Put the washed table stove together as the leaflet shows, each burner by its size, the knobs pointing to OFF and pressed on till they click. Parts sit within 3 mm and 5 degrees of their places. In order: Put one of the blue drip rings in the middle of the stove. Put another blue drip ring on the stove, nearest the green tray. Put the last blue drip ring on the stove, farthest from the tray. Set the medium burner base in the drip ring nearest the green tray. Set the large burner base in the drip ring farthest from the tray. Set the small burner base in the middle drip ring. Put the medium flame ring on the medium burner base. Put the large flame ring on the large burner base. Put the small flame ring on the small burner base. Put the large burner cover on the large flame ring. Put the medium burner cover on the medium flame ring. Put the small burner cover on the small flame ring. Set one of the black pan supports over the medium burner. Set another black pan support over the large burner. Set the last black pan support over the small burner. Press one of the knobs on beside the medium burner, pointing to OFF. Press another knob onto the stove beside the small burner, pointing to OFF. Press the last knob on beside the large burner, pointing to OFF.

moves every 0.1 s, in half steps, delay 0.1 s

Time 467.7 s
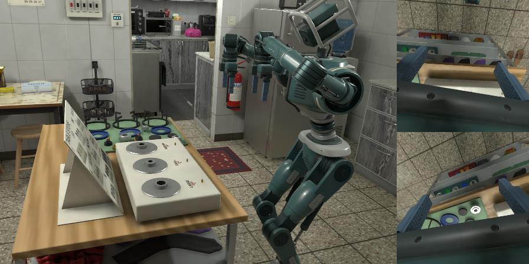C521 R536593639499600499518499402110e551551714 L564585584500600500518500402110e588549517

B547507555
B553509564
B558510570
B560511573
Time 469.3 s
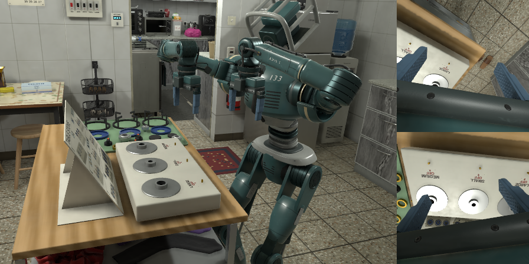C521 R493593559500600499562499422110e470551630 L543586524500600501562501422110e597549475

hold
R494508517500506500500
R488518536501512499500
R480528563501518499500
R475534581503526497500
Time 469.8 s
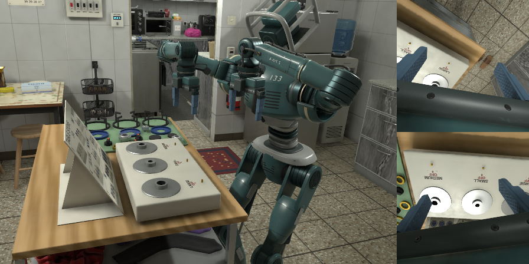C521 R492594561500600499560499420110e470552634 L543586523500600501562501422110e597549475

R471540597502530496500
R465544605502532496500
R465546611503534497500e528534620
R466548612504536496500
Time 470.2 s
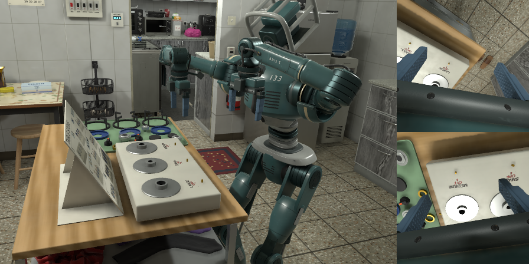C521 R485603582502600500541499409110e470560656 L543586523500600501562501422110e597549475

R465546611503536494500
R465546611502536496500
R465546611502534496500
R465546611502534496500
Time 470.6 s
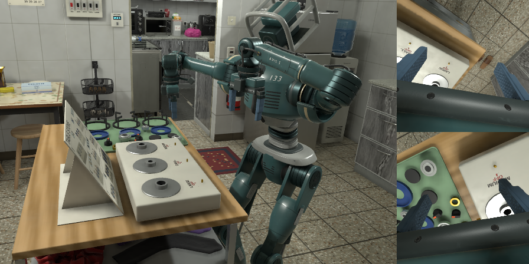C521 R477614606506600500514499401110e481569681 L543586524500600501562501422110e597549475

R463546609502534496500
R463548609502536496500
R465546608502536496500
R465546608500534497500e570518541
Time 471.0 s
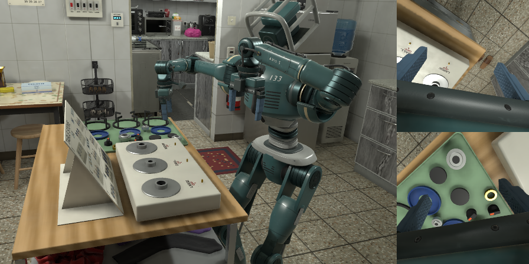C521 R469624630509600498488499401110e498576698 L543586524500600501562501422110e597549475

R465550605500534497500e561520533
R466552601500534497500
R469554587500530497500
R477554569500526497500
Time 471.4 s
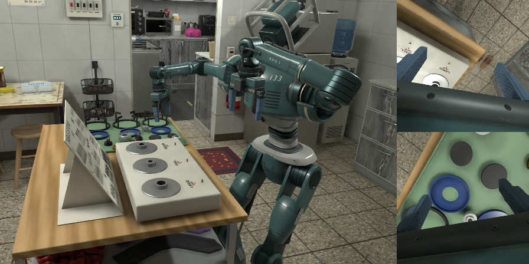C521 R462633651511599495466499406110e512579706 L543586524500600501562501422110e597548475

R485548542501518499500
R492536518500510500500
R498520504
R500506500
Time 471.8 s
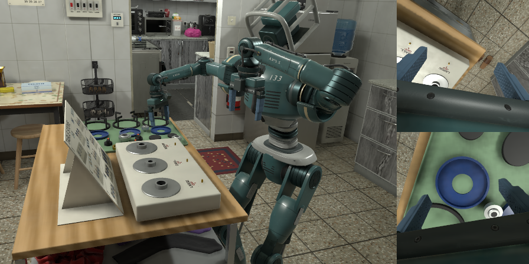C521 R458645664512599493450500413110e514579707 L543586524500600501562501422110e597549475

hold
hold
R501512499
R504526499501502501500
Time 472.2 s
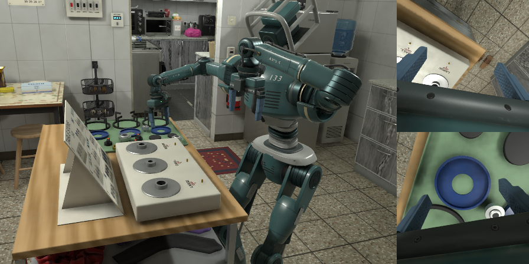C521 R458646664512599493450500413110e514579707 L543586524500600501562501422110e597549475

R503532500
R503532500e494504497
R501528501e494504497
R500522500e494504497
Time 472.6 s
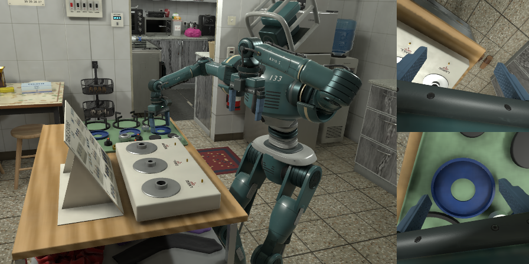C521 R458653664512599493449500414110e513579707 L543586524500600501562501422110e597549475

R500512500
hold
R500502500500500500484
hold
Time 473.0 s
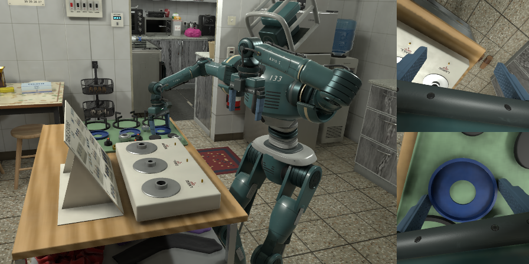C521 R458655664511599493449500414109e513579707 L543586524500600501562501422110e597549475

hold
hold
hold
hold
R502482496
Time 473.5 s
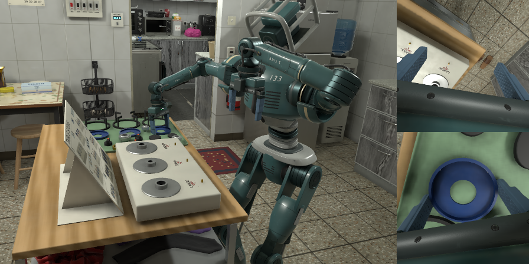C521 R458655664511599493449500414103e513579707 L543586523500600501562501422110e597549475

R506462486
R517450457
R529448429
R536452405e473502487
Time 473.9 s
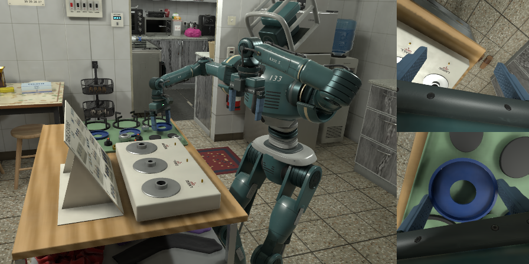C521 R461647657511599493449500414103e513579707 L543586524500600501562501422110e597549475

R543456391e458502479
R541462387
R538468384
R529470379
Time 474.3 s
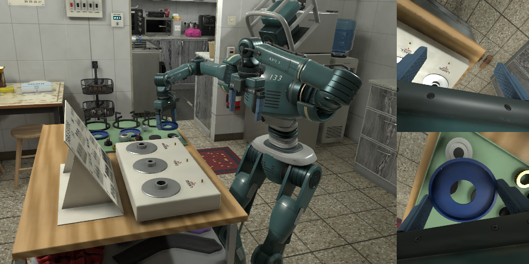C521 R470638634511599494449500414103e505578703 L543586524500600501562501422110e597548475

R522474375
R510476372
R503480373
R495482373500500500500
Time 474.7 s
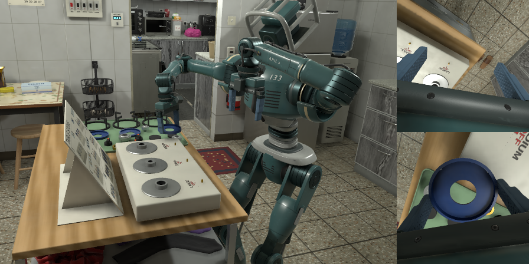C521 R474632607512599494449500414103e485573687 L543586524500600501562501422110e597548475

R488484371
R482486371e448476376
R479488374
R475488372
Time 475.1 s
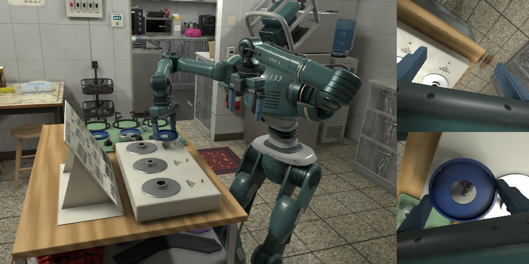C521 R472629579512599494449501414103e470568660 L543586523500600501562501422110e597548475

R472490372
R471492373
R472496378
R475502389
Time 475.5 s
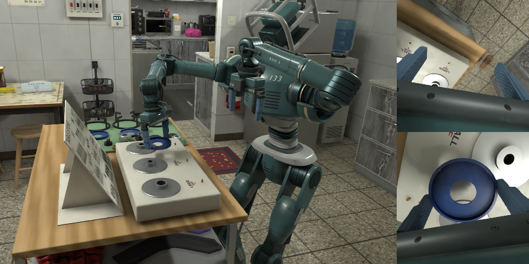C521 R467627551512599494449501414103e467566633 L543586523500600501562501422110e597549475

R477510406
R482516434
R488518461
R492522483
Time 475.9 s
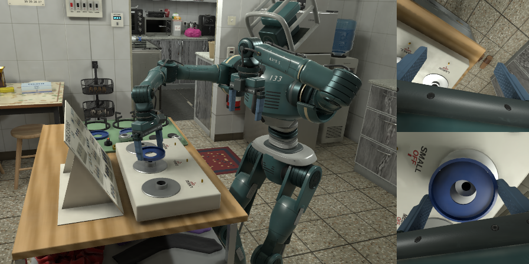C521 R463630533512599494449501414103e470569611 L543586523500600501562501422110e597549475

R496522493
R497514497
hold
hold
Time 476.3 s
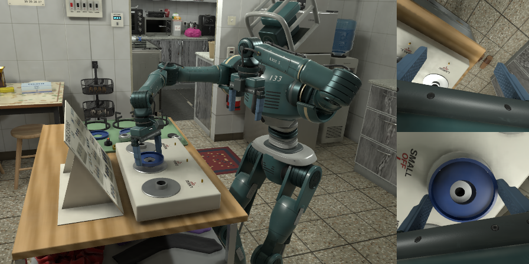C521 R462633531512599494449500414103e471571608 L543586524500600501562501422110e597549475

hold
R500500503e500490503
R501500507e498490507
R503500509
R503504506
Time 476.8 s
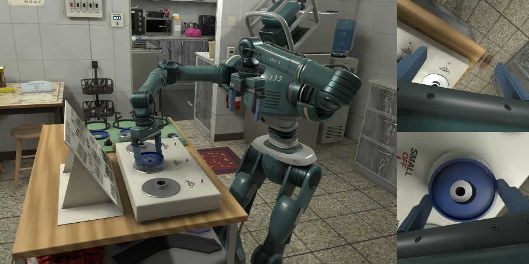C521 R463633532512599494449500414103e471570609 L543586523500600501562501422110e597549475

R501506504
R500510503
R500510500
R500510500
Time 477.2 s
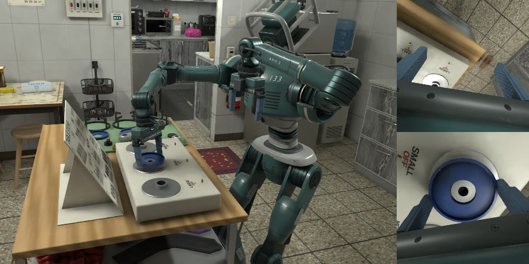C521 R463635533512599493449500414103e471570610 L543586523500600501562501422110e597549475

R500510500
R500510500
R500510500
R500510500
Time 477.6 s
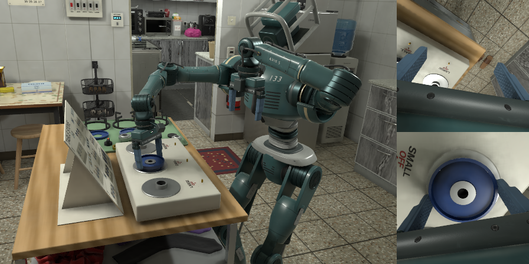C521 R463637533512599494449500414103e471572610 L543586524500600501562501422110e597549475

R500508500
hold
hold
R501502501501500499510
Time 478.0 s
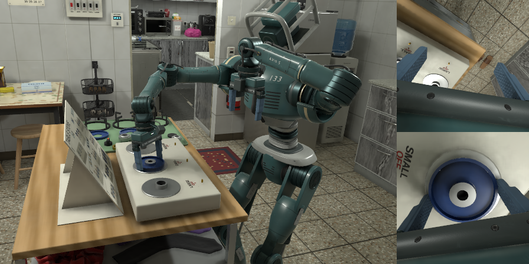C521 R463638533512599493449500414103e471572610 L543586524500600501562501422110e597549475

hold
hold
hold
hold
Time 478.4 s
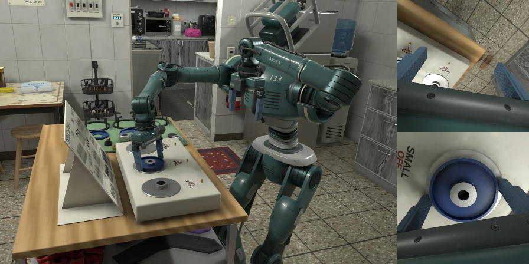C521 R463638533512599494449500414110e471572610 L543586524500600501562501422110e597549475

hold
R497484503
R494468511
R485462539
R477472572501500501500
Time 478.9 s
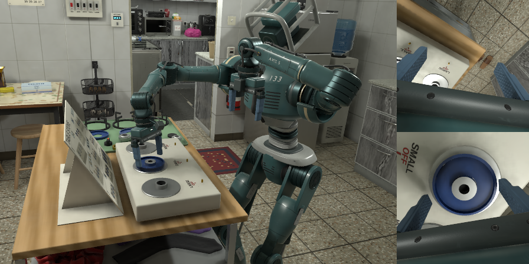C521 R462634535512599494449501414110e470571611 L543586523500600501562501422110e597549475

R466484595501500504500
R463496609
R462504614501500501500
R459506616503500503500
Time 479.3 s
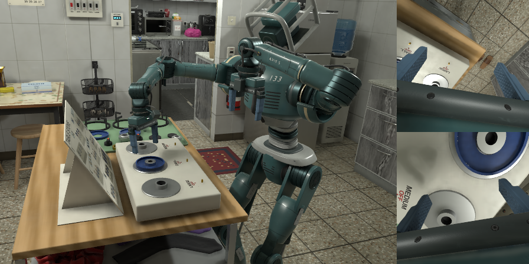C521 R455631556510599494449500414110e467568629 L543586524500600501562501422110e597549475

R460508615503500503500e506500594
R462508614503500503500e512500588
R460508615503500503500e519502590
R460508615503500503500e522506581
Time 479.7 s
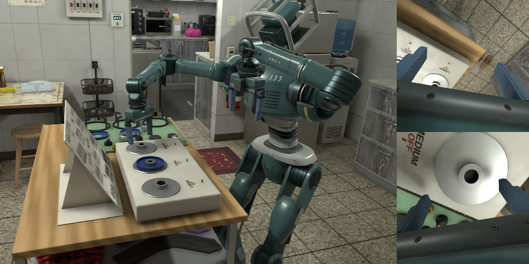C521 R446633581507600496449500414110e468568651 L543586524500600501562501422110e597549475

R460508615503500503500
R460508615503500503500
R460508615503500503500
R460508615503500503500
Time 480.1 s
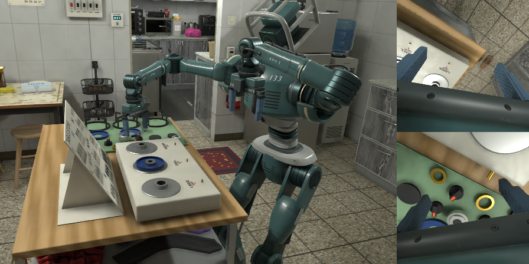C521 R437635606505600497449500414110e474570669 L543586524500600501562501422110e597549475

R460510612503500503500
R460510612503500503500
R460512612503500503500
R463516609503500503500
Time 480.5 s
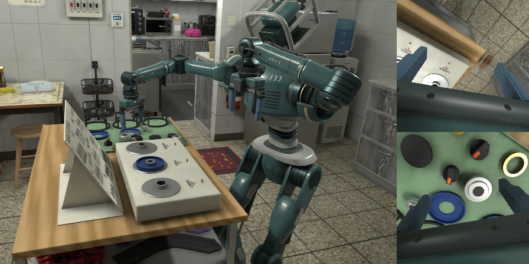C521 R428637631503600499449500414110e481573682 L543586523500600501562501422110e597549475

R468524594
R474530574503500503500
R483532546
R491530522
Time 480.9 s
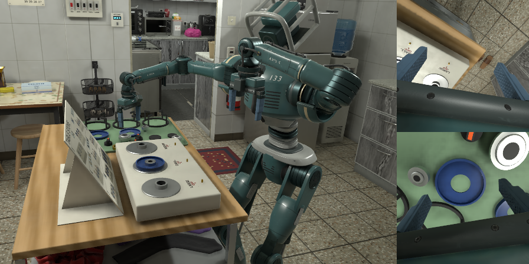C521 R422641649501600500450500414110e486575687 L543586524500600501562501422110e597549475

R497518506
hold
hold
hold
hold
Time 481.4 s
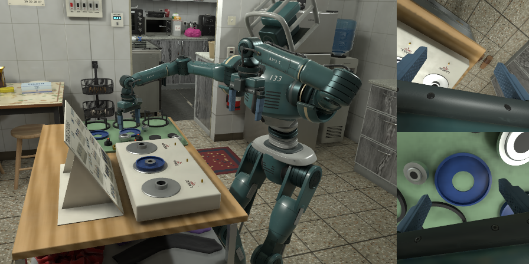C521 R421646652501600500450501414110e486575687 L543586524500600501562501422110e597549475

R500500500
R500508500499500501500
R500520500
R500530500
R501536499
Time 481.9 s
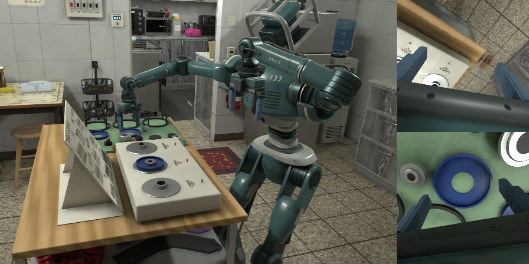C521 R421647652500600500450500414110e486576687 L543586524500600501562501422110e597549475

R501534499
R500528500
R500518500
R500508500
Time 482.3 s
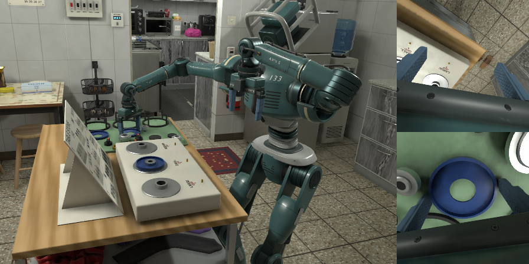C521 R421655651500600500450500414110e484577686 L543586524500600501562501422110e597549475

hold
hold
R500502500500502500484
hold
R499502501501500501500
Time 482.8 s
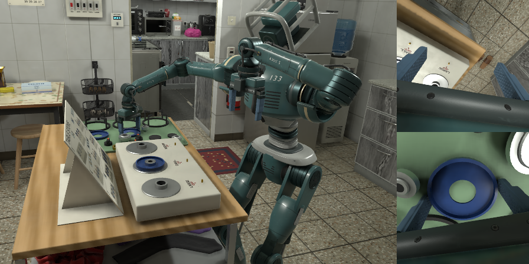C521 R421655651500600499449499414104e484577686 L543586523500600501562501422110e597549475

hold
hold
R500502503500500500500
hold
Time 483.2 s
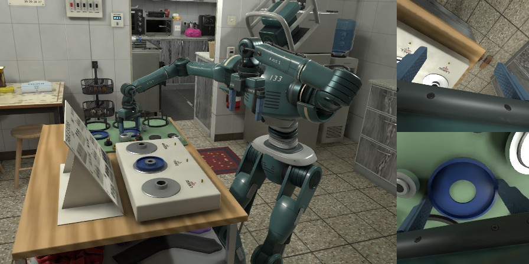C521 R421655651500600500449499414103e484577686 L543586523500600501562501422110e597549475

hold
R500502500
R499490499
R500472497
R498448486
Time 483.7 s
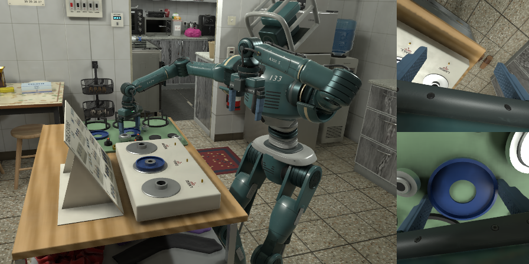C521 R421654651499600500449499414103e485577686 L543586524500600501562501422110e597549475

R497430467e494482494 Le501500499
R492426439
R490434411
R489450392
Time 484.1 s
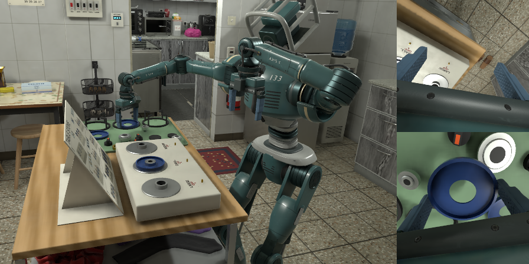C521 R420640642499600500449499414103e484574685 L543586524500600501562501422110e597549475

R488462382
R495470381
R505474380
R520474382500500500500
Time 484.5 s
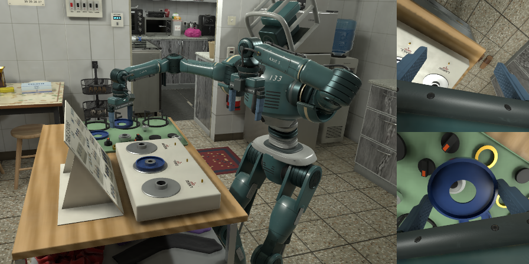C521 R419631616500600500449500414103e474570670 L543586523500600501562501422110e597549475

R537474385e478480436
R554474394
R570474403
R582480409
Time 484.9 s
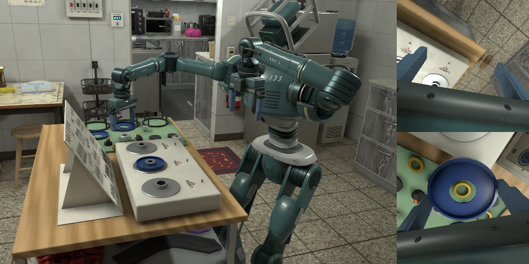C521 R428626592500600500449500414103e469567657 L543586523500600501562501422110e597549475

R586490416
R578508429
R561530445500500497500e494500462
R538544464
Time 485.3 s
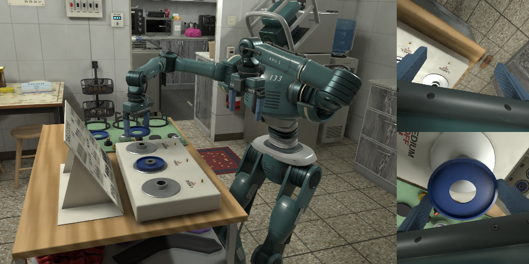C521 R445626575500600500449500414103e468565648 L543586523500600501562501422110e597549475

R517542483
R506528497
R501512501
hold
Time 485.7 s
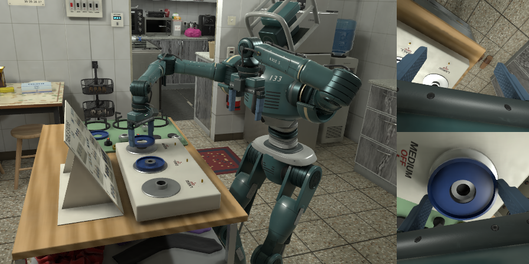C521 R449633572501600500449500414103e467567644 L543586524500600501562501422110e597549475

hold
hold
R497504500
R496508501
R497510500
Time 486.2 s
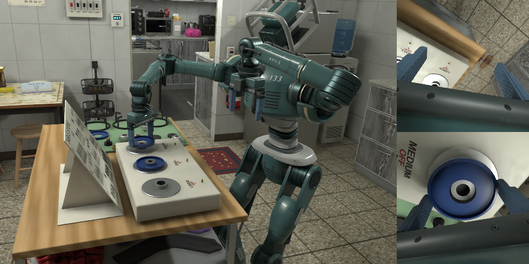C521 R449634572501600500449500414103e467567644 L543586524500600501562501422110e597549475

R499510501
R500510500
R500510500
R500510500
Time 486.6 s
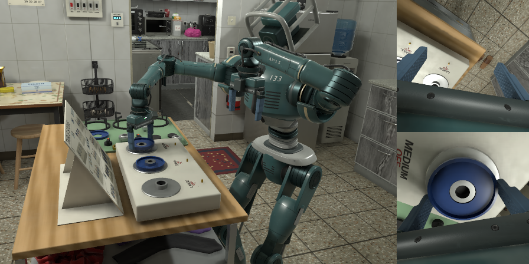C521 R449636572501600500449500414103e467568644 L543586524500600501562501422110e597549475

R500510500
R500510500
R500510500
hold
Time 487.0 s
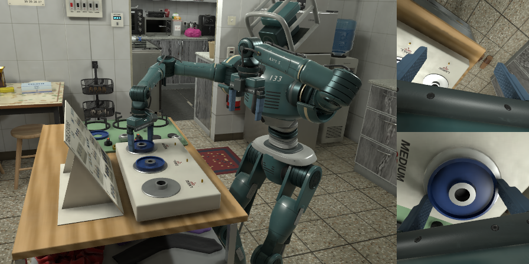C521 R448638572501600500449500414103e467569644 L543586524500600501562501422110e597549475

hold
R500502500501500499510
hold
hold
